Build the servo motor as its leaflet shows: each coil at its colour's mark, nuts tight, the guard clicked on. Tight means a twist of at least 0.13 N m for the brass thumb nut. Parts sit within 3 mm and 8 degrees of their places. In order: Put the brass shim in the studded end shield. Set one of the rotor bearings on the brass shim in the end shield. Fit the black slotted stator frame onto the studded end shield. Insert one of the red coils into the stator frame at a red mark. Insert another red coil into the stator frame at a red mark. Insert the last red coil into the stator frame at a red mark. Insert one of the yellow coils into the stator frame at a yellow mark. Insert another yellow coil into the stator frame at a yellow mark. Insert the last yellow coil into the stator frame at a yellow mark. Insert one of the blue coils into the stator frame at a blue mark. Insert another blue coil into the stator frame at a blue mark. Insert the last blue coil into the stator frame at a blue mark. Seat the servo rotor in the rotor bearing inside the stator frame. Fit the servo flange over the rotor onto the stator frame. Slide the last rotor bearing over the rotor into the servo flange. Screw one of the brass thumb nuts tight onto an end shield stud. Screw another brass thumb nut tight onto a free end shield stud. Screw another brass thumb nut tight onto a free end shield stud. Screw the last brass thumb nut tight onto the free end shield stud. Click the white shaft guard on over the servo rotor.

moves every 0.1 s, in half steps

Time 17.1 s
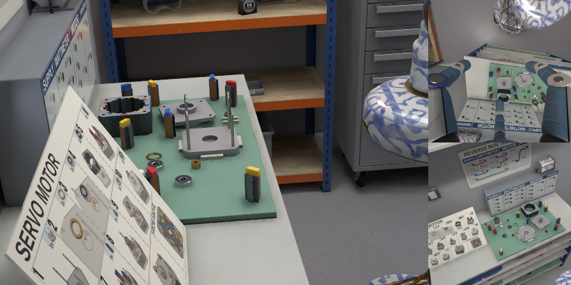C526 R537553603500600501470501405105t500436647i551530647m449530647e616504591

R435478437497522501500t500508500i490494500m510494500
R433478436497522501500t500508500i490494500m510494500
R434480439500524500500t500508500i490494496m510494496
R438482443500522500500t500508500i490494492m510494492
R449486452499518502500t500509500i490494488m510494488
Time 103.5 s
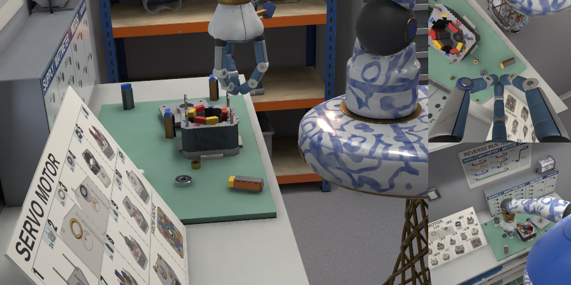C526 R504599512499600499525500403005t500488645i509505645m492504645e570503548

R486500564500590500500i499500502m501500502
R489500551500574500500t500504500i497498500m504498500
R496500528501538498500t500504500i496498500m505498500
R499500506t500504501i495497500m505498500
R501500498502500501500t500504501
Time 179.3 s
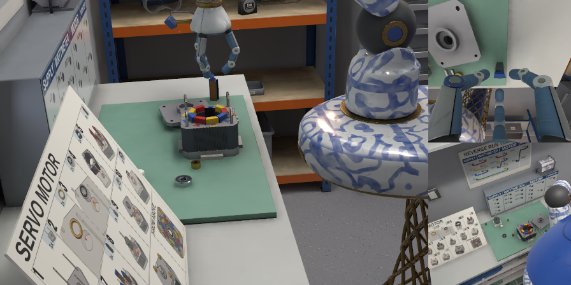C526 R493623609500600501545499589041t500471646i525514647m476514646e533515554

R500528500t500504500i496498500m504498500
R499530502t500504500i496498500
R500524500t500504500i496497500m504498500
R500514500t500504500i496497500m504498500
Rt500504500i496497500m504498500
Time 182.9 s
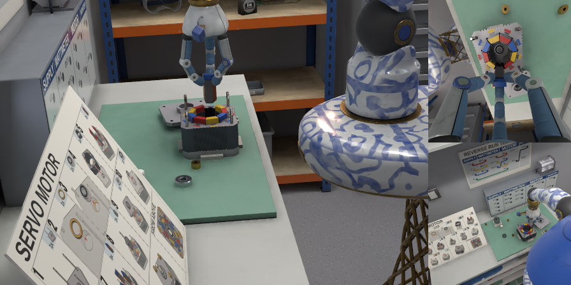C526 R491609554499600501419499559017t500483646i514508646m487508646e561504548

hold
R500500500
R500504500498500499500
R500508500496500500500
R499510502
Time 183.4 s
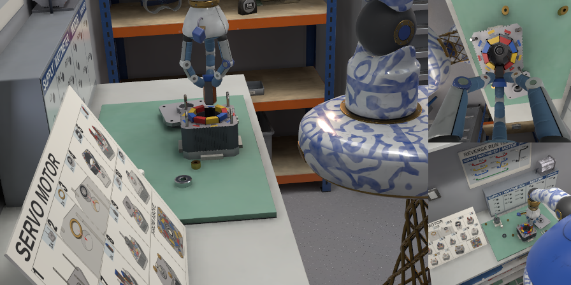C526 R491610554499600499419500559017t500483646i514508646m487508646e560504548

R499512502
R500512500
R501512498
R500512500
R500510500
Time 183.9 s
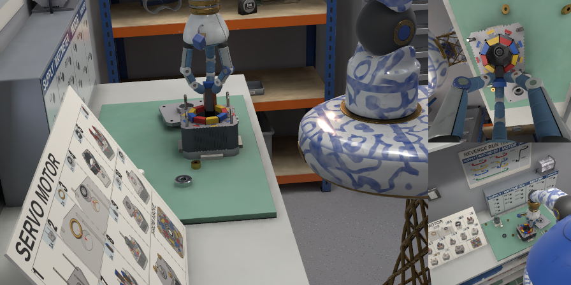C526 R491614554499600499419500559017t500483646i514508646m487508646e558505547

R500506500
hold
hold
hold
R500510500
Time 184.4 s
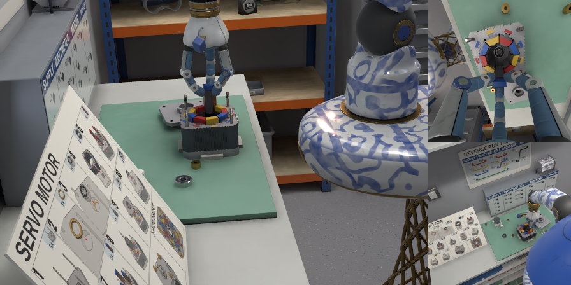C526 R491615554499600499419500559017t500483646i514508646m487508646e557505547

R500522500
R500524500
R502518501
R502510501m519490489
hold
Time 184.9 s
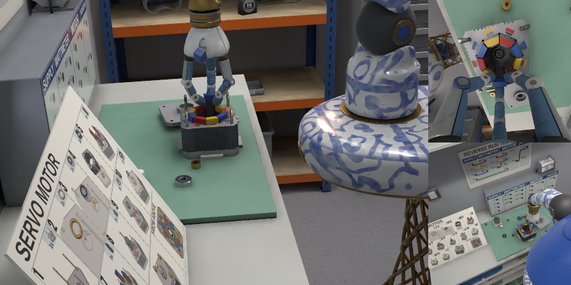C526 R491620554499600499419500559017t500483646i514508646m487508646e554506546

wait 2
R500500500t500508496i489493494m510494495
Rt500499500i499500500m501500500
R500500500i501500500m499500500
Rt500499500i501501500m499501500
Rt500499499i501501499m499501499
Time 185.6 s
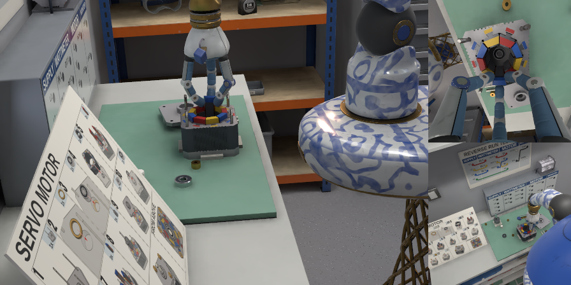C526 R491620554499600499419500559021t500481646i516509647m485509647e554506546

R500496500t500498499i502501499m498501499
R500478500t500493500i507504500m493504500
R498458496m493504501
R490446490t500495501
R478444478m497502500
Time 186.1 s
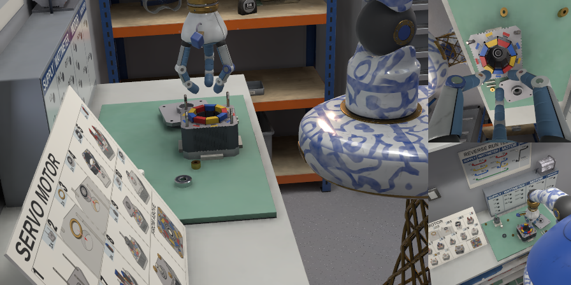C526 R489611553498600499419499559035t500474646i522513647m478513646e558505547

R461454459m498501500
R445468440501502498500
R433484429e448518454
R427494423500502500500
R426500420
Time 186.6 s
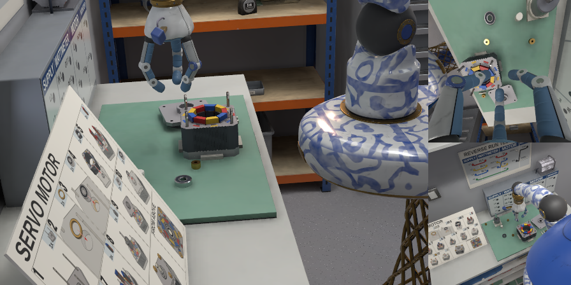C526 R475605538499600500420500560037t500474646i523513647m477513646e549508539

R426500420500502500500
R424500419
R423502421501502503500
R427502423
R429502427499502502500
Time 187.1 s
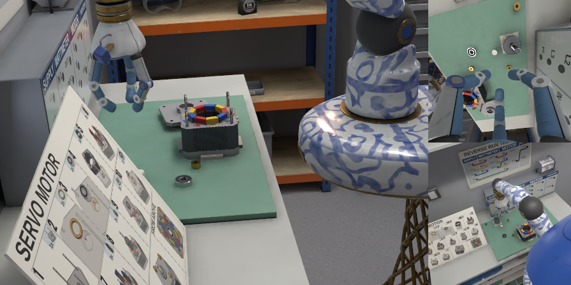C526 R453605514500600501421499562037t500474646i523513647m477513646e532519526

R439504437499502502500
R454508452
R474514473
R489520491
hold
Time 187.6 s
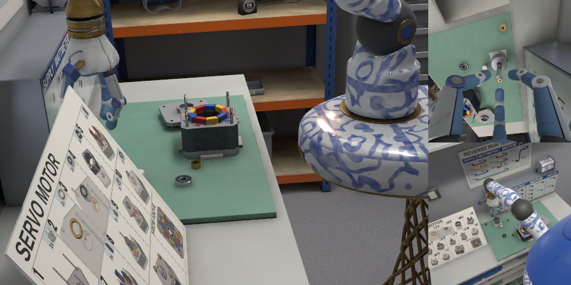C526 R444608505499600501422499562037t500474646i523513647m477513646e523529521

R500504500
hold
hold
R500518500t500502500i497499500m502499500
R500536500t500504500i495497500m504498500
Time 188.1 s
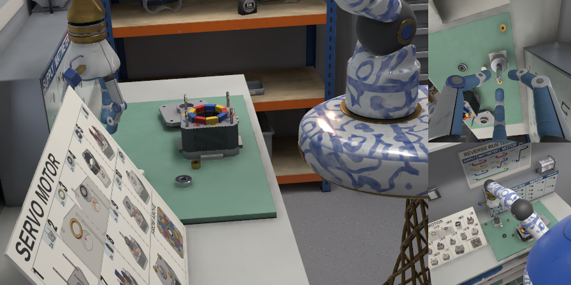C526 R444611505499600500422499562035t500475646i522513647m478513646e523530521

R499538502t500504500
R499530502t500504500i495497500m504498500
R500516500t500504500i495497500m504498500
Rt500504500i495497500m504498500
Rt500504500i495497500m504497500
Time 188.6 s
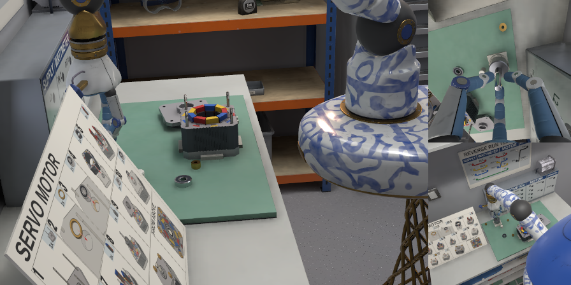C526 R444616505499600500422499562021t500481646i515508647m483510646e522531520

Rt500504500i495497500m504497500
Rt500504500i495497500m504497500
Rt500504500i495497500m504498500
Rt500504500i495497499m504498500
Rt500501500i495497499m504498500
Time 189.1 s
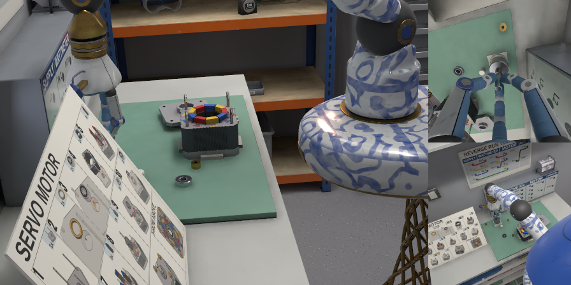C526 R444616505499600500422499562009t500486647i509505647m488507647e522531520

Rt500499500i499499499m505497500
Rt500506497i492495495m507496496
Rt500517491i480489486m518490487
Rt500525485i472484477m526485478
Rt500519489i477487483m521487484
R500494500t500518490m520487485
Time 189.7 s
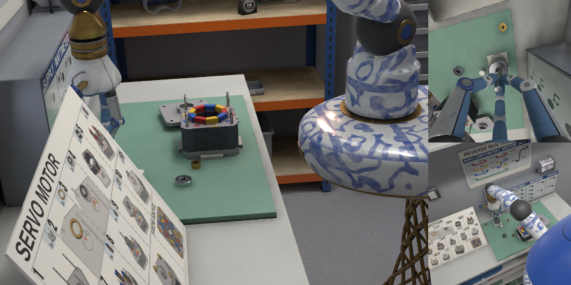C526 R444617505499600500422499562005t500487646i507504646m491506646e522531520

R500486500i479487484
R500476500t500519489i477486482m521486483
R502466501t500522487i475484479m524484480
R502450501t500524485i472483476m526482477
R503438502t500525484i471482474m528482475
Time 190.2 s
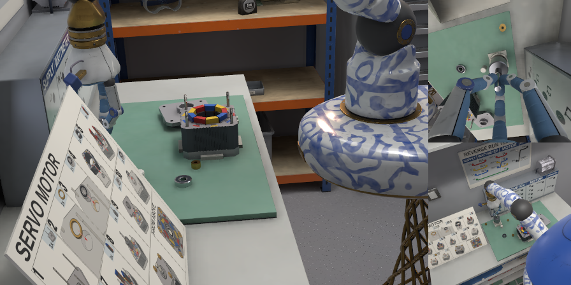C526 R444610505499600500422499562005t500487646i506504646m491506646e523530521

R510424510
R520416521
R537422533
R549436542500498500500
R559452553
